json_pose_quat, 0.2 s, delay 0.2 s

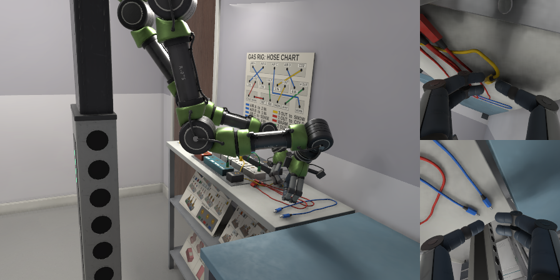R 414 -361 910, -31 1 -95, -43 -89 13, 16, tips 0 -17 130, 12 16 130, -12 16 131. L 570 -164 857, -22 -55 -81, 97 0 -26, 15, tips 0 16 129, 12 -16 131, -12 -16 131. Base. Camera -215 -1117 1334, 41 88 -24, 91 -42 3
{"right": {"position": [0.414, -0.361, 0.910], "rotation": [0.030, 0.961, -0.231, -0.152], "gripper": 0.016, "thumb": [0.000, -0.017, 0.130], "index": [0.012, 0.016, 0.130], "middle": [-0.012, 0.016, 0.131]}, "left": {"position": [0.570, -0.164, 0.857], "rotation": [0.112, 0.644, 0.699, -0.289], "gripper": 0.015, "thumb": [0.000, 0.016, 0.129], "index": [0.012, -0.016, 0.131], "middle": [-0.012, -0.016, 0.131]}, "base": [0.000, 0.000, 0.000]}

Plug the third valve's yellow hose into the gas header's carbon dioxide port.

{"right": {"position": [0.414, -0.361, 0.909], "index": [0.012, 0.016, 0.131], "middle": [-0.012, 0.016, 0.130]}, "left": {"position": [0.569, -0.163, 0.855], "rotation": [0.112, 0.644, 0.700, -0.289], "gripper": 0.007, "thumb": [0.000, 0.012, 0.130], "index": [0.012, -0.011, 0.131], "middle": [-0.012, -0.011, 0.131]}}
